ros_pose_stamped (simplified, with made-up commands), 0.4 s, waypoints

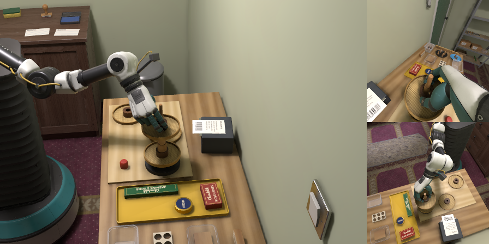R 601 -633 189, 45 -3 -89, -5 -100 0, 33, tips 15 19 124, 24 66 125, 6 69 125, -10 43 56, -22 41 51. Base. Camera 349 -1749 1095, 22 75 -62, 96 -28 0
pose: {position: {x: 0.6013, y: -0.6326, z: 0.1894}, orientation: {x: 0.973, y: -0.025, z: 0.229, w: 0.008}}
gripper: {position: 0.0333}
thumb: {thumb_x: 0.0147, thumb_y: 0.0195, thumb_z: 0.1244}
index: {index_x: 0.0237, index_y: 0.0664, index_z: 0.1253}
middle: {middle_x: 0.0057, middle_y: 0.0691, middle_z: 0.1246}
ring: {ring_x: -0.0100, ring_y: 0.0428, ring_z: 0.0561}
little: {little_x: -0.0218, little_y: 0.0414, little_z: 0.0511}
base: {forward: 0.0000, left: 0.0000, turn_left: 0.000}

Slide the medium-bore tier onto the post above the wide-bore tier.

pose: {position: {x: 0.6016, y: -0.6326, z: 0.1661}, orientation: {x: 0.973, y: -0.024, z: 0.229, w: 0.008}}
gripper: {position: 0.0184}
thumb: {thumb_x: 0.0172, thumb_y: 0.0414, thumb_z: 0.1192}
index: {index_x: 0.0222, index_y: 0.0559, index_z: 0.1222}
middle: {middle_x: 0.0055, middle_y: 0.0596, middle_z: 0.1211}
ring: {ring_x: -0.0105, ring_y: 0.0426, ring_z: 0.0558}
little: {little_x: -0.0214, little_y: 0.0414, little_z: 0.0511}
base: {forward: 0.0000, left: -0.0004, turn_left: 0.000}
